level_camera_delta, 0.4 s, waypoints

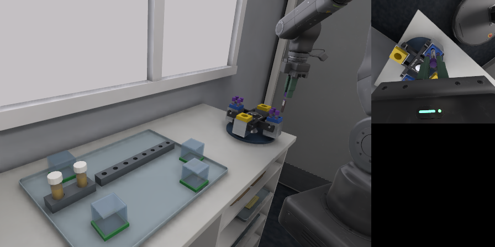R 407 241 860, 0 100 0, 6 0 -100, 14. Base. Camera 1264, 3 42 91, 100 -8 0

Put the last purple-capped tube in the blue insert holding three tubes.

R499506500500500500495 B500500500
